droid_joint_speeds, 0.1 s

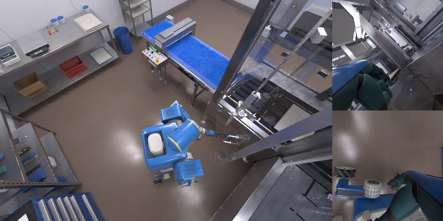R joints -12 10 -8 38 41 -43 98, 128 -222 427, 21 71 -68, -61 -44 -65, 96, tips 15 -12 123, 21 106 124, 4 106 125. L joints 16 46 -61 125 -38 -51 79, 483 50 910, 59 -22 -77, -72 27 -63, 7, tips 21 -44 81, 21 -66 125, 5 -66 125. Torso joints 668. Base. Camera -65 -271 2336, 8 46 -89, 97 -23 -3

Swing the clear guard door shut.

[0.03, 0.00, 0.00, -0.05, 0.01, 0.00, -0.01, 0.00, 0.000, 0.000, 0.000, 0.000, 0.000, 0.000, 0.000, 0.000, 0.000, 0.35, -0.22, 0.08, -0.50, 0.25, 0.15, -0.02, 0.93, 0.000, 0.000, 0.000, 0.000, 0.000, 0.000, 0.000, 0.000, 0.000, 0.001, 0.000, 0.000, 0.00]
